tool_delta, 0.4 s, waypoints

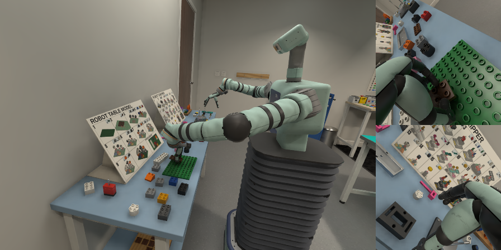R 197 301 1308, 0 100 0, -98 0 21, 81, tips 13 -10 103, 18 89 104, 3 90 105. L -22 457 764, 1 100 -4, -19 -3 -98, 15, tips 14 -19 91, 14 -57 91, 6 -38 54. Base. Camera 483, 2 33 94, 100 -5 0

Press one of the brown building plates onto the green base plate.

R500500500t500500500i500500500m500500500 L500500511500500500486t500498499i501504499m500500501 B499500500
